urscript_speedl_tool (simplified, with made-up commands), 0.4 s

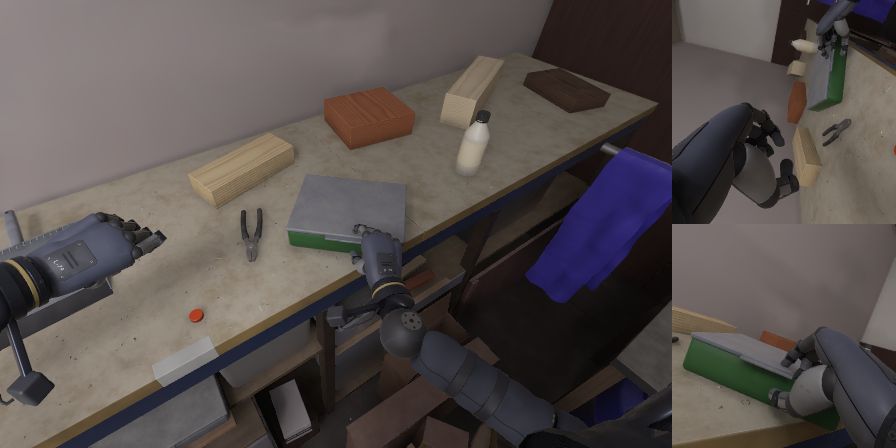R 39 526 454, -30 61 73, 9 -75 66, 16, tips 15 28 125, 14 75 127, 6 43 74, -9 40 65, -21 39 60. L -288 394 324, -6 71 71, -83 35 -43, 9, tips 18 -30 107, 18 -64 108, 6 -44 74, -10 -41 66, -21 -39 60. Camera 1418, 0 72 70, 100 0 0

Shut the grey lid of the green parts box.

right: speedl(in_tool([0.003, 0.008, -0.006, 0.00, 0.00, 0.00]), a=5)
right: rq_move(253)
right: set_thumb([0.000, 0.000, 0.000])
right: set_index([0.004, -0.019, -0.007])
right: set_middle([0.000, 0.000, 0.000])
right: set_ring([0.000, 0.000, 0.000])
right: set_little([0.000, 0.000, 0.000])
left: speedl(in_tool([0.000, 0.000, 0.000, 0.00, 0.00, 0.00]), a=5)
left: rq_move(233)
left: set_thumb([0.000, 0.000, 0.000])
left: set_index([0.000, 0.000, 0.000])
left: set_middle([0.000, 0.000, 0.000])
left: set_ring([0.000, 0.000, 0.000])
left: set_little([0.000, 0.000, 0.000])
